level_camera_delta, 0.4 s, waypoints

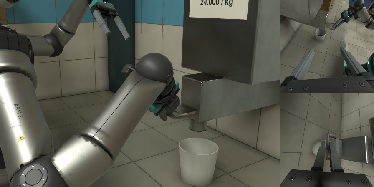R 68 256 710, 18 63 76, 65 -65 39, 11. L -75 79 982, 45 66 -60, -65 -22 -73, 80. Camera 473, 0 28 96, 100 -1 0

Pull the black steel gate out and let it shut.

R481500489500500500489 L499500500
